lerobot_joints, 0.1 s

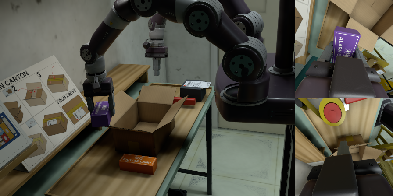R joints 26 37 20 89 21 42 54, 453 -319 212, 2 26 -97, -99 11 1, 0. L joints -8 44 15 75 0 46 -70, 540 120 229, 0 0 -100, -98 -21 0, 62. Torso joints 786. Base. Camera 69 1061 740, 28 -87 -41, -96 -26 -9
{"right_j1.pos": 25.9, "right_j2.pos": 37.2, "right_j3.pos": 19.7, "right_j4.pos": 88.9, "right_j5.pos": 21.2, "right_j6.pos": 41.8, "right_j7.pos": 53.6, "right_grip.pos": 0, "left_j1.pos": -8.2, "left_j2.pos": 43.9, "left_j3.pos": 15.2, "left_j4.pos": 74.7, "left_j5.pos": -0.2, "left_j6.pos": 46.4, "left_j7.pos": -69.6, "left_grip.pos": 66, "t1.pos": 785.6, "forward.pos": 0.0, "left.pos": 0.0, "turn_left.pos": 0.0}

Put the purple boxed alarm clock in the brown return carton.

{"right_j1.pos": 26.0, "right_j2.pos": 37.1, "right_j3.pos": 19.7, "right_j4.pos": 88.9, "right_j5.pos": 21.2, "right_j6.pos": 41.7, "right_j7.pos": 53.5, "right_grip.pos": 0, "left_j1.pos": -14.0, "left_j2.pos": 41.9, "left_j3.pos": 16.2, "left_j4.pos": 76.9, "left_j5.pos": -0.1, "left_j6.pos": 45.3, "left_j7.pos": -50.4, "left_grip.pos": 56, "t1.pos": 785.7, "forward.pos": 0.1, "left.pos": -0.1, "turn_left.pos": 0.0}
